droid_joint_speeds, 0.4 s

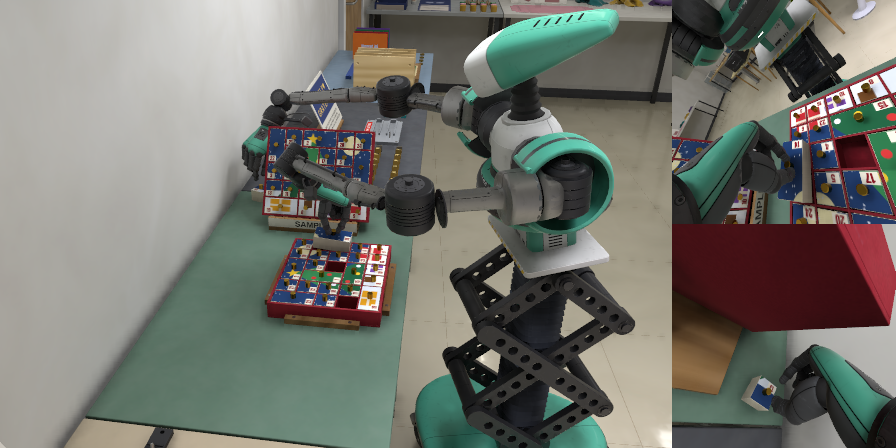R joints 101 50 -103 36 135 -65 -83, 654 -455 80, 13 -9 -99, 56 83 0, 10, tips 15 29 124, 15 64 126, 6 44 74, -9 41 66, -21 39 59. L joints 94 2 -85 56 119 -99 -115, 475 -78 90, 4 -15 -99, 98 20 1, 0, tips 15 -36 125, 16 -59 126, 7 -44 68, -10 -41 60, -22 -41 54. Torso joints 200. Base. Camera 600 1300 826, -8 -88 -46, -100 10 0

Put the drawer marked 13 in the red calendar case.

[-0.04, 0.02, 0.02, 0.04, 0.00, 0.06, -0.02, 0.90, 0.000, 0.000, 0.000, 0.000, 0.000, 0.000, 0.000, 0.000, 0.000, 0.000, 0.000, 0.000, 0.000, 0.000, 0.000, -0.04, -0.05, -0.02, -0.09, -0.03, -0.01, -0.04, 1.00, 0.000, 0.000, 0.000, 0.000, 0.000, 0.000, 0.000, 0.000, 0.000, 0.000, 0.000, 0.000, 0.000, 0.000, 0.000, 0.000, 0.000, 0.000, 0.000]
